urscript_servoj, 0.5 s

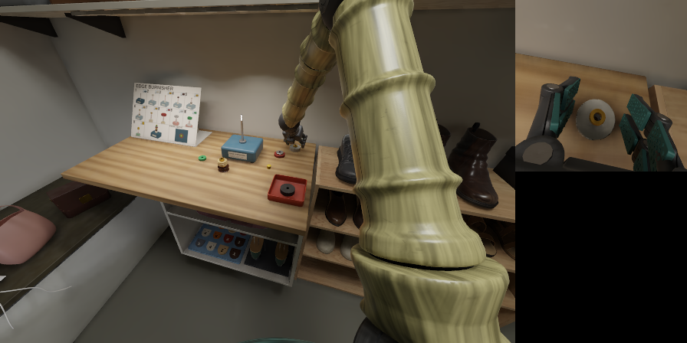R joints 140 14 -16 97 -89 -21 -69, 836 -613 47, 44 -55 -71, -78 -62 0, 66. Torso joints 438. Head -27 36. Camera 128 -40 502, 72 -36 -59, -45 -89 0
servoj([2.4490, 0.2463, -0.2870, 1.6987, -1.5585, -0.3637, -1.1969])
rq_move(104)
set_torso([0.438])
set_head([-0.4646, 0.6285])

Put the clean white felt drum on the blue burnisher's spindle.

servoj([2.4270, 0.2405, -0.2919, 1.6967, -1.5950, -0.3532, -1.1477])
